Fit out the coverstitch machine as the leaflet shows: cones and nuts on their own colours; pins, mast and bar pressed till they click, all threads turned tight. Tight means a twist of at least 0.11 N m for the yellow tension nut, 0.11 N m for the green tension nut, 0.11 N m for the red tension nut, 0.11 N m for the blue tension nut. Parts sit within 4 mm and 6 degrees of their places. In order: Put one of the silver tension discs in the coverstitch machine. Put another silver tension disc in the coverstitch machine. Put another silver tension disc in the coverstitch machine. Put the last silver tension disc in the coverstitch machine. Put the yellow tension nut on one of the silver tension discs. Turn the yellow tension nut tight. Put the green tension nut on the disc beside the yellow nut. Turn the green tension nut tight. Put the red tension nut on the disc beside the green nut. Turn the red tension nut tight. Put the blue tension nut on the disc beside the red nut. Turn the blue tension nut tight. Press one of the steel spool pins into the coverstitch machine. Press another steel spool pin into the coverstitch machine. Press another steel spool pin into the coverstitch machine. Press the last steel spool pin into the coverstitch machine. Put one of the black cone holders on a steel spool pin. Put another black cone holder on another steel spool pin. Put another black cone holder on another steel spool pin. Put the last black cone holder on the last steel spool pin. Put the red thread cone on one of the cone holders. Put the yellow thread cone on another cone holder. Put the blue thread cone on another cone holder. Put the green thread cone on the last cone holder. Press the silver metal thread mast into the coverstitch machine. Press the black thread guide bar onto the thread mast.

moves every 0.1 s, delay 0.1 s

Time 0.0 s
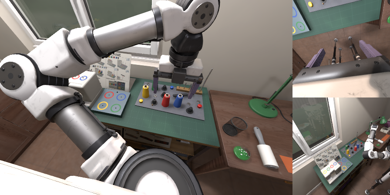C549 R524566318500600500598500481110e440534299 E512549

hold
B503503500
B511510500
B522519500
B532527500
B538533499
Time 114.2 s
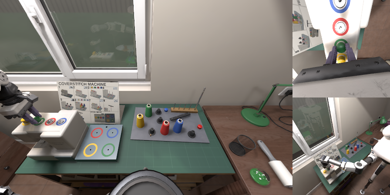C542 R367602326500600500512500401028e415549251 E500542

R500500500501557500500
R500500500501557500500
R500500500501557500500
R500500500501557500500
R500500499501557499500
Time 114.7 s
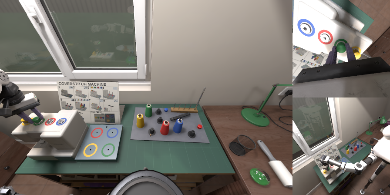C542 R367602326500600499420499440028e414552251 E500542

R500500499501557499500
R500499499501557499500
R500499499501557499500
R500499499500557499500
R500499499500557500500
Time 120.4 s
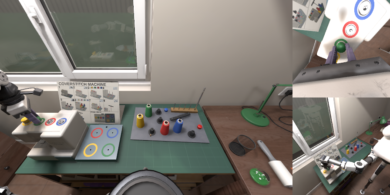C542 R367602326500600500568500426028e416548250 E500542

R500501500500555500500
R500501500500558500500
R500501500501558500500
R500500500501557500500
R500500500501557500500
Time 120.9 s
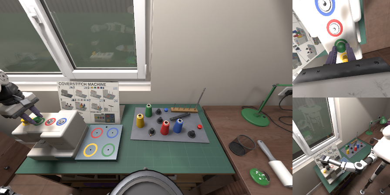C542 R367602326500600500481500402028e415551251 E500542

R500500500501558500500
R500500500501557499500
R500500499501557499500
R500500499501557500500
R500500499501557500500
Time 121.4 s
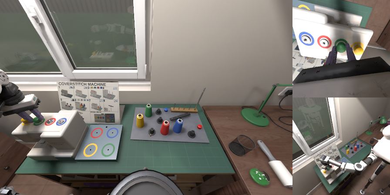C542 R367602326500600500406500467028e414554250 E500542

R500500499500557500500
R500500499500557500500
R500500499500557500500
R499500499500557500500
R499500499500557500500
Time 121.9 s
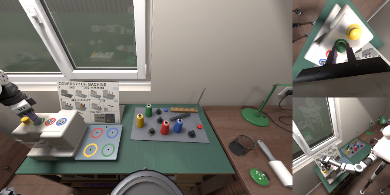C542 R367602326500600500424500565028e413556250 E500542

R499500499501557500500
R499500499501557500500
R499500500501557500500
R499500500501557500500
R499500500501554500500
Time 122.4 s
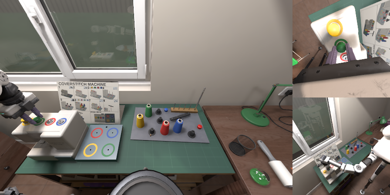C542 R367602326500600500519500598028e413558251 E500542

R499500500501535500500
hold
R500500499500503501500
hold
hold
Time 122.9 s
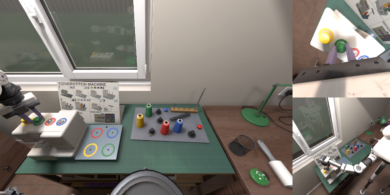C542 R367602326500600500564500577028e413559250 E500542

R500500499499501500512
hold
hold
R500500499500500500500
hold
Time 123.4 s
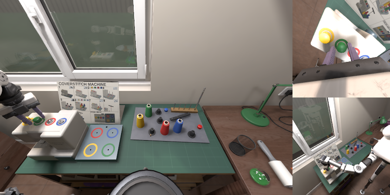C542 R367602326500600500565500576040e413559250 E500542

hold
R501489501
R504479501
R516477502
R529483503500500500506
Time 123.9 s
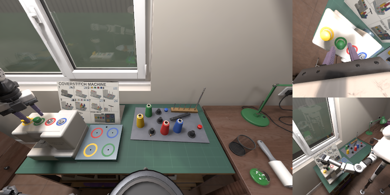C542 R368596326500600500564500576040e413557251 E500542

R542489504
R551493505500499500500
R556496506
R557499507499499499500
R557501507499499499500
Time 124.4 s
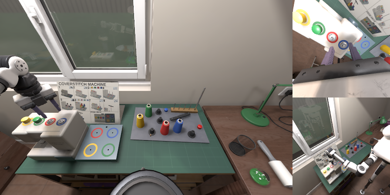C542 R393592329499600500564500577046e414553245 E500542

R557502507500499499500
R557503506500499499500
R557503506500499499500
R557504507500498499500
R557505507
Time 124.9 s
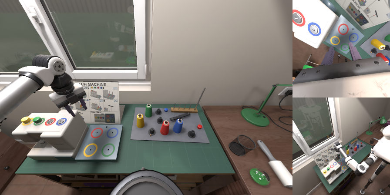C542 R423593333500600500562500578046e415552245 E500542

R557506507500498500500
R557506507
R557506507500499499500
R556507506500498499500
R556507506
